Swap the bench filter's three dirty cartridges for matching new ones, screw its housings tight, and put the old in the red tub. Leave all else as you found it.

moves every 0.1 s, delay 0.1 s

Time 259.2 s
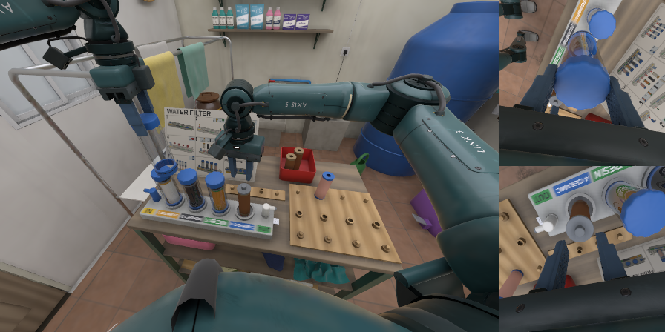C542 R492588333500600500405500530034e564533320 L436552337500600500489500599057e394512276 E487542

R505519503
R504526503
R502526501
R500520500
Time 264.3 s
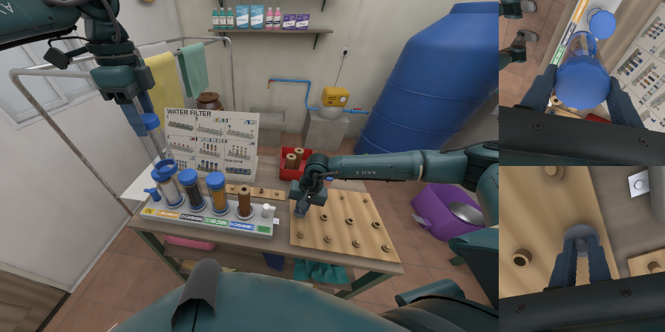C542 R544635333500600500405500530014e604552300 L437552337500600500489500599057e394512277 E487542

hold
hold
hold
R500497500
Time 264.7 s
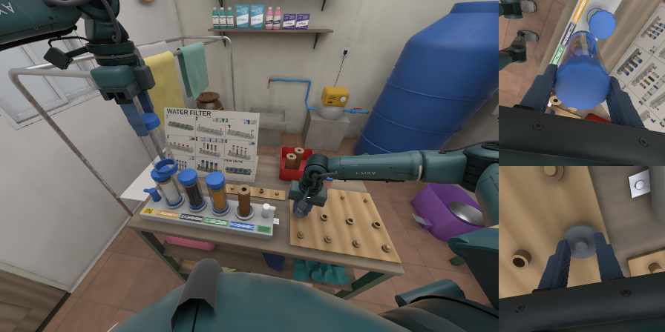C542 R544635333500600500405500530030e604552300 L437552337500600500489500599057e394512276 E487542

R500484500
R498469500
R489458500
R479455500
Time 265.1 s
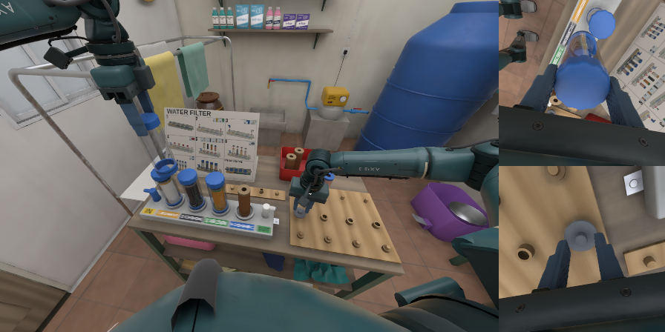C542 R543631333499600500405500530030e605550299 L437552337500600500489500599057e394512276 E487542

R469457500
R463461500500500499532
R458466500e470486525
R455470500e466484524
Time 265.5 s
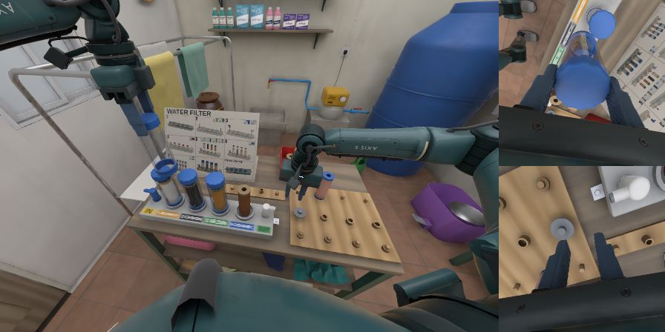C542 R531611333500600500405500530033e599545305 L437552337500600500489500599057e394512277 E487542

R454473499
R453475499
R452476500
R452478500
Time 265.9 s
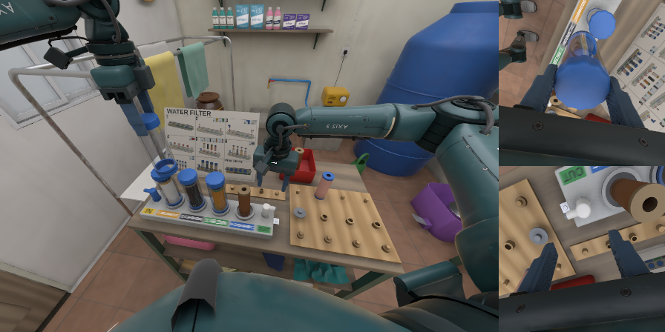C542 R512599333500600500405500530062e583539315 L437552337500600500489500599057e394512277 E487542

R458481500
R468485499
R483492499
hold
